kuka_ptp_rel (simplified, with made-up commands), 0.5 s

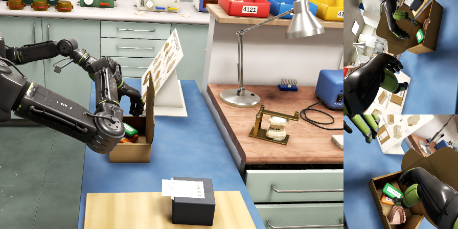R joints 59 18 -67 103 33 -86 53, 497 15 112, 0 0 -100, 95 31 0, 48, tips 15 15 124, 21 78 126, 4 79 125, -13 79 121, -28 81 110. L joints 21 53 -22 115 66 -48 -39, 506 217 127, 52 -3 -86, -39 88 -27, 42, tips 15 -18 124, 21 -75 125, 4 -75 125, -13 -76 121, -28 -78 109. Torso joints 440. Base. Camera -25 -1270 778, 44 79 -43, 89 -45 8

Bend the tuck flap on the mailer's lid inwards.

R: PTP_REL {A1 1.00, A2 -2.10, A3 -0.17, A4 -3.84, A5 1.73, A6 2.76, A7 -4.06}
R: GRIP(48.2)
SET_base({forward -9.0, left 13.5, turn_left -3.21})
